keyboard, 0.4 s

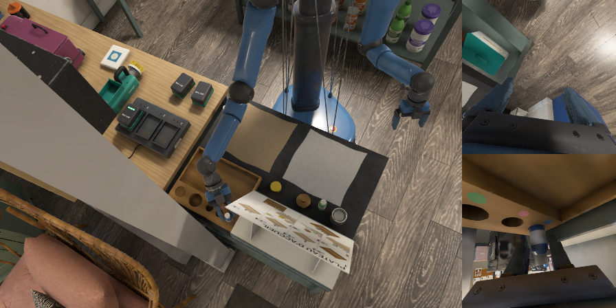R -210 1359 313, 27 67 -70, 94 -1 35, 38. L 533 1362 666, 1 97 -26, 100 0 4, 94. Base. Camera 2278, -13 91 39, 99 14 0

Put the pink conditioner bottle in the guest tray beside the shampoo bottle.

R> a5 r47 w21
